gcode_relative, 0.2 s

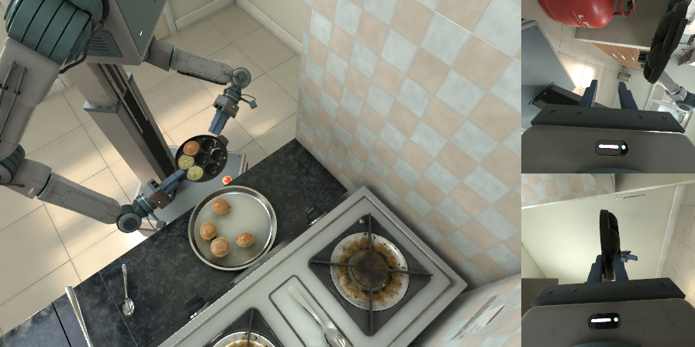R 162 -225 803, 66 75 10, 5 9 -99, 18. L 214 -2 741, -36 -81 -45, -18 -41 89, 38. Camera 517 -694 1728, -10 47 -87, 99 13 -4

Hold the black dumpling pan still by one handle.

T1 G91 G1 X-14.9 Y-0.8 Z-38.7 A-0.1 B0.3 C4.6 S0.0
